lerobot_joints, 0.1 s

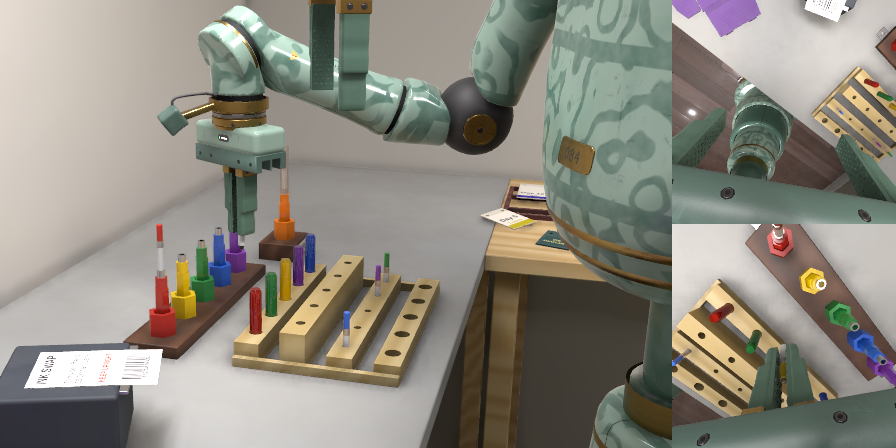R joints 13 14 7 99 135 146 83, 393 -352 933, -1 0 -100, 56 -83 -1, 7. L joints 85 6 -84 102 124 -119 136, 346 -42 1139, 0 0 -100, 0 -100 0, 110. Torso joints 474. Base. Camera 506 709 1238, -20 -94 -28, -98 21 2
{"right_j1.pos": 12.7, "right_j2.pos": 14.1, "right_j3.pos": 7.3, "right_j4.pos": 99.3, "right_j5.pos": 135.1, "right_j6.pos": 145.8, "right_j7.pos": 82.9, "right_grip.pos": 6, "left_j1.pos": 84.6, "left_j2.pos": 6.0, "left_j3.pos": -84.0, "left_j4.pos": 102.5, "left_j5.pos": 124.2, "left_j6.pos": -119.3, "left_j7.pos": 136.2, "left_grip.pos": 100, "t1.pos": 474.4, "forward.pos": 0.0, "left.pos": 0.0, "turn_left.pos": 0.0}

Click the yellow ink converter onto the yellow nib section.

{"right_j1.pos": 20.1, "right_j2.pos": 13.3, "right_j3.pos": 7.4, "right_j4.pos": 90.5, "right_j5.pos": 135.5, "right_j6.pos": 142.1, "right_j7.pos": 83.1, "right_grip.pos": 0, "left_j1.pos": 84.5, "left_j2.pos": 6.0, "left_j3.pos": -84.0, "left_j4.pos": 102.5, "left_j5.pos": 124.1, "left_j6.pos": -119.3, "left_j7.pos": 136.2, "left_grip.pos": 100, "t1.pos": 474.9, "forward.pos": -0.1, "left.pos": 0.0, "turn_left.pos": 0.0}
